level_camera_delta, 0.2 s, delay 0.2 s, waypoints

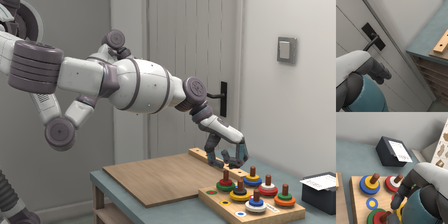R 173 472 1309, -1 100 -1, 96 1 -28, 2, tips 24 41 133, 27 73 135, 9 54 93. L -110 365 1925, 0 100 0, -100 0 -2, 119, tips 21 13 152, 30 -130 154, 6 -130 154. Base. Camera 571, 0 22 97, 100 0 0

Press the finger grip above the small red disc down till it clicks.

R501503500500500500498t500503500i500495500m500500500 L500500500 B500500500
